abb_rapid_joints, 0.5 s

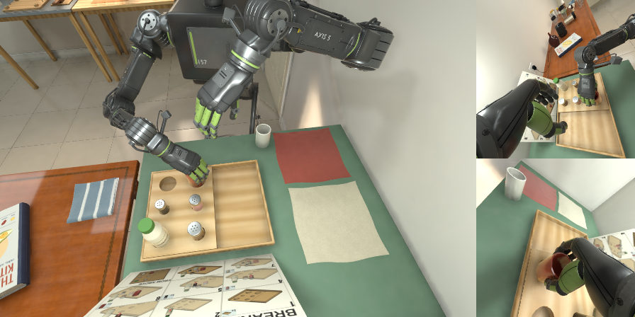R joints 51 25 -48 97 74 -81 -30, 455 -27 840, 0 0 -100, 10 100 0, 50, tips 16 17 124, 22 81 125, 4 82 125, -12 75 121, -28 77 109. L joints 108 42 -77 100 101 -76 12, 472 95 1111, 0 0 -100, -64 77 0, 52, tips 15 -13 124, 21 -80 126, 4 -80 125, -12 -81 122, -27 -82 109. Torso joints 353. Base. Camera 818 195 1465, -57 -10 -82, -13 99 -3
T_ROB_R: MoveAbsJ [50.6,24.7,-48.3,97.2,73.8,-81.0,-30.1], vmax, fine, tool0;
T_ROB_R: g_MoveTo 49.6;
T_ROB_R: Set_thumb [15.7,16.7,124.3];
T_ROB_R: Set_index [21.5,80.7,125.3];
T_ROB_R: Set_middle [4.2,81.9,125.2];
T_ROB_R: Set_ring [-12.4,75.3,121.4];
T_ROB_R: Set_little [-27.8,76.8,109.2];
T_ROB_L: MoveAbsJ [107.9,41.9,-76.6,99.6,101.1,-75.9,11.9], vmax, fine, tool0;
T_ROB_L: g_MoveTo 51.8;
T_ROB_L: Set_thumb [15.2,-13.4,124.3];
T_ROB_L: Set_index [20.7,-80.2,125.8];
T_ROB_L: Set_middle [4.2,-80.3,125.3];
T_ROB_L: Set_ring [-12.3,-80.9,121.9];
T_ROB_L: Set_little [-27.3,-82.5,109.1];
Set_torso [352.9];
Set_base [0.0,0.0,0.0];

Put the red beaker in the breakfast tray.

T_ROB_R: MoveAbsJ [49.3,24.7,-48.7,96.6,73.1,-79.8,-31.3], vmax, fine, tool0;
T_ROB_R: g_MoveTo 34.9;
T_ROB_R: Set_thumb [17.1,41.4,119.1];
T_ROB_R: Set_index [20.1,65.2,123.3];
T_ROB_R: Set_middle [3.8,72.3,123.2];
T_ROB_R: Set_ring [-12.4,75.2,121.1];
T_ROB_R: Set_little [-27.7,76.7,109.3];
T_ROB_L: Set_thumb [14.4,-12.8,124.3];
T_ROB_L: Set_index [20.7,-80.0,125.7];
T_ROB_L: Set_middle [4.3,-80.1,125.3];
T_ROB_L: Set_ring [-12.3,-81.1,121.9];
T_ROB_L: Set_little [-27.9,-81.9,109.0];
